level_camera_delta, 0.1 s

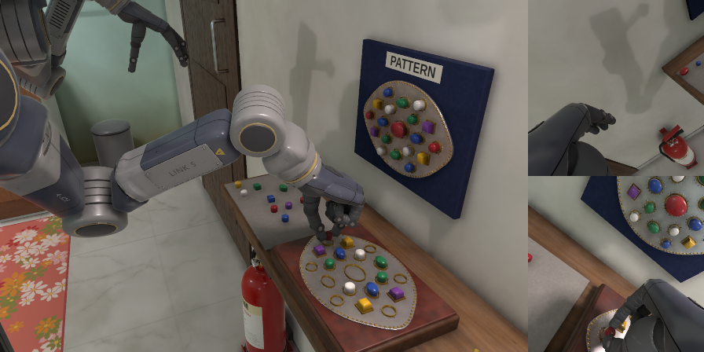R 88 372 509, 0 100 0, 93 0 36, 2, tips 15 35 125, 16 59 126, 7 45 65, -10 41 58, -22 41 52. L -250 192 925, 0 100 0, -93 0 -37, 96, tips 15 12 123, 21 -106 124, 4 -106 125, -13 -107 122, -28 -104 102. Base. Camera 424, -2 47 88, 100 4 0

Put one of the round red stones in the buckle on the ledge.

R499505500500499500498t500507498i501492498m500500500r500500500l500500500 L500500500 B500500500
